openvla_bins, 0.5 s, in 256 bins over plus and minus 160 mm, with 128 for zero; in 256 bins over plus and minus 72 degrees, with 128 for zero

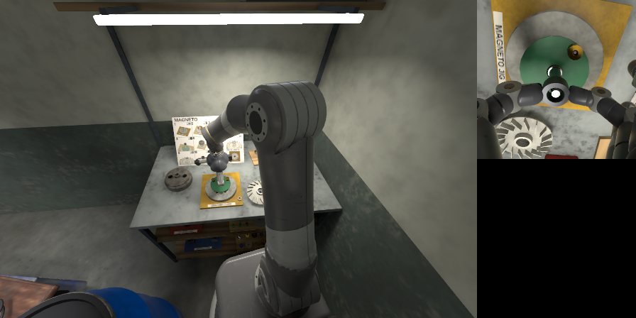R -95 95 817, -1 69 72, -19 -71 68, 26, tips 0 -27 157, 30 95 176, 0 23 159, -30 102 174. Camera 752, 0 -71 -70

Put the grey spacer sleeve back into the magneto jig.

128 147 147 128 128 128 19 128 128 128 128 128 128 128 128 128 128 128 128
